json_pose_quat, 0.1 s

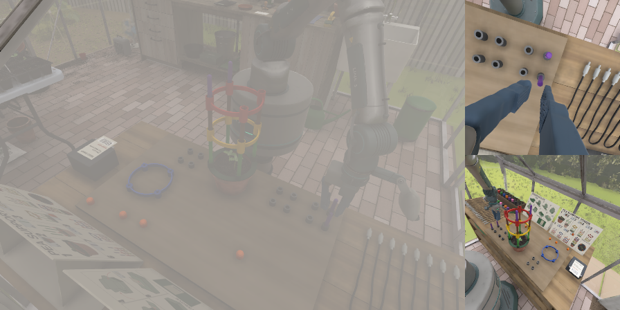R 334 487 938, -1 -1 -100, -22 98 -1, 21. Base. Camera 885 570 1533, -57 -49 -66, -68 73 4
{"arm": {"position": [0.334, 0.487, 0.938], "rotation": [0.005, 0.109, -0.994, 0.004], "gripper": 0.021}, "base": [0.000, 0.000, 0.000]}

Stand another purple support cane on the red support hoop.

{"arm": {"position": [0.334, 0.487, 0.932], "rotation": [0.004, 0.109, -0.994, 0.001]}}
